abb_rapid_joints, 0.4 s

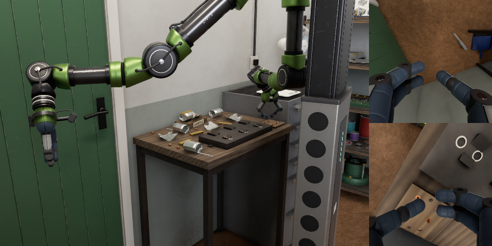R joints 44 -10 100 -38 -101 -76, 246 -468 59, 0 1 -100, 88 48 1, 13, tips 0 -16 129, 12 15 131, -12 14 130. L joints 41 42 48 -40 -95 -84, 494 679 183, 0 0 -100, -77 64 0, 17, tips 0 17 146, 12 -17 147, -12 -17 147. Torso joints 807. Base. Camera -346 1274 558, 52 -81 -28, -85 -53 -2
T_ROB_R: MoveAbsJ [44.0,-10.1,99.7,-37.9,-101.1,-76.3], vmax, fine, tool0;
T_ROB_R: g_MoveTo 13.1;
T_ROB_R: Set_thumb [0.0,-15.6,129.5];
T_ROB_R: Set_index [11.5,14.6,131.0];
T_ROB_R: Set_middle [-11.5,14.5,130.2];
T_ROB_L: MoveAbsJ [41.5,42.1,47.9,-39.8,-95.5,-83.5], vmax, fine, tool0;
T_ROB_L: g_MoveTo 17.0;
T_ROB_L: Set_thumb [0.0,17.4,145.5];
T_ROB_L: Set_index [11.5,-16.8,146.9];
T_ROB_L: Set_middle [-11.5,-16.8,146.9];
Set_torso [806.6];
Set_base [0.0,0.0,0.0];

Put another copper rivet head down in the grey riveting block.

T_ROB_R: MoveAbsJ [58.6,2.5,84.5,-37.5,-101.7,-71.5], vmax, fine, tool0;
T_ROB_R: g_MoveTo 13.2;
T_ROB_R: Set_thumb [0.0,-16.2,129.2];
T_ROB_R: Set_index [11.5,14.8,130.4];
T_ROB_R: Set_middle [-11.5,14.6,130.1];
T_ROB_L: g_MoveTo 17.4;
T_ROB_L: Set_thumb [0.0,17.7,145.4];
T_ROB_L: Set_index [11.5,-17.3,146.5];
T_ROB_L: Set_middle [-11.5,-17.3,146.5];
